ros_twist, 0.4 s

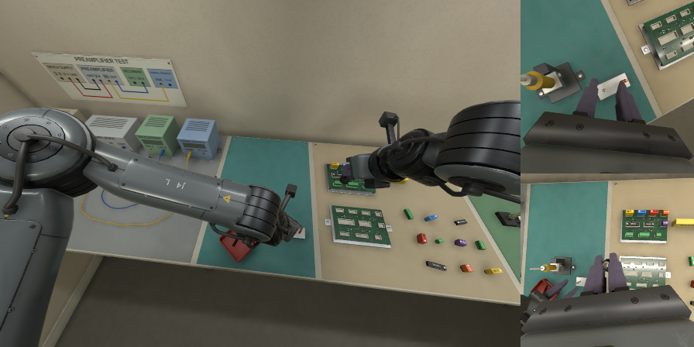R 548 -194 270, 51 10 -85, 20 -98 0, 11. L 461 -53 108, 43 -30 -85, -57 -82 0, 32. Camera 232 7 664, 58 6 -81, 11 -99 0

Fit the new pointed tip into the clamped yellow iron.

right_twist: {linear: {x: 0.000, y: 0.000, z: 0.000}, angular: {x: 0.00, y: 0.00, z: 0.00}}
right_gripper: {position: 0.000}
left_twist: {linear: {x: 0.002, y: -0.007, z: -0.017}, angular: {x: 0.00, y: 0.00, z: -0.01}}
left_gripper: {position: 0.032}
